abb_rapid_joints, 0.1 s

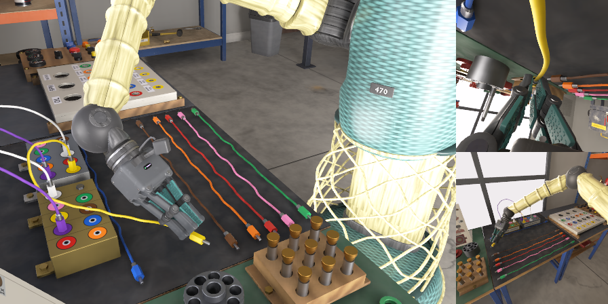R joints 116 32 39 86 4 -53 75, 814 -84 63, -15 78 -60, -98 -19 -1, 8. Torso joints 475. Base. Camera 1183 323 531, -66 -56 -51, -65 76 0
MoveAbsJ [116.5,32.1,38.7,85.9,3.8,-53.5,74.8], vmax, fine, tool0;
g_MoveTo 7.9;
Set_torso [474.8];
Set_base [0.0,0.0,0.0];

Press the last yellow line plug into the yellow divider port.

MoveAbsJ [121.7,28.3,35.6,84.0,-1.2,-57.1,79.1], vmax, fine, tool0;
g_MoveTo 0.2;
